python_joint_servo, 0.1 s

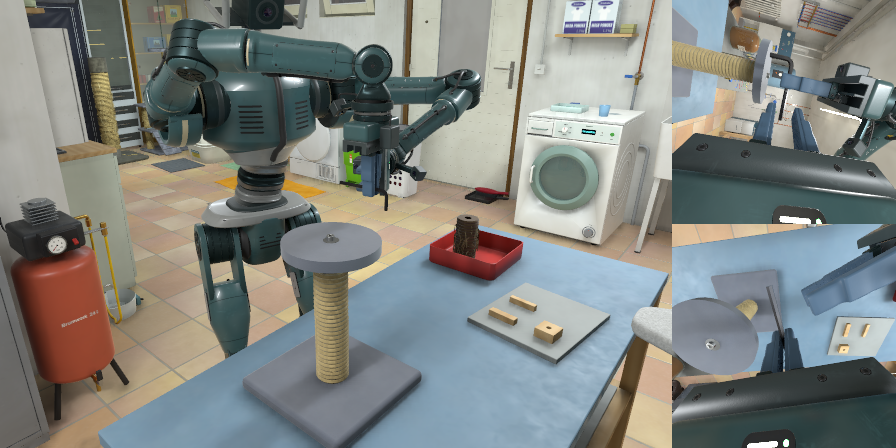R joints 115 4 -112 65 -59 84 29, 523 3 330, 0 -1 -100, -43 90 -1, 5. L joints 96 49 -120 129 135 38 -142, 463 25 330, 65 -76 0, 0 0 100, 24. Torso joints 461. Base. Camera 1215 -467 587, -81 46 -36, 50 86 -1
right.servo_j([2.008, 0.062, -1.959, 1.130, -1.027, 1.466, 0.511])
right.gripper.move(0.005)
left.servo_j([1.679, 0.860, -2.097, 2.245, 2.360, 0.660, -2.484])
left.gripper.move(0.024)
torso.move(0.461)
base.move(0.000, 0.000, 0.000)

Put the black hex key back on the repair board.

right.servo_j([2.007, 0.063, -1.960, 1.130, -1.027, 1.466, 0.511])
right.gripper.move(0.000)
left.servo_j([1.678, 0.833, -2.091, 2.224, 2.373, 0.663, -2.483])
left.gripper.move(0.021)
